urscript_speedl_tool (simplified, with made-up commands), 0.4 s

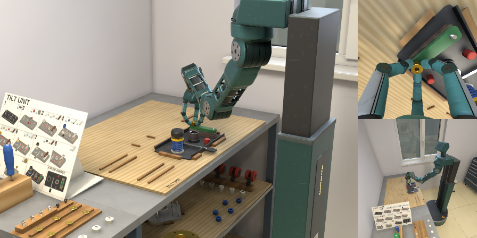R 66 779 2226, 0 100 -1, -25 -1 -97, 18, tips 0 -17 152, 15 8 151, -15 9 152. Base. Camera 1629, 0 33 95, 100 0 0

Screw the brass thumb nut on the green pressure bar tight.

speedl(in_tool([-0.001, -0.001, 0.000, 0.01, 0.00, 1.06]), a=5)
rq_move(227)
set_thumb([0.000, 0.001, -0.003])
set_index([-0.004, 0.000, -0.005])
set_middle([0.001, 0.000, -0.004])
set_base([0.000, 0.000, 0.000])
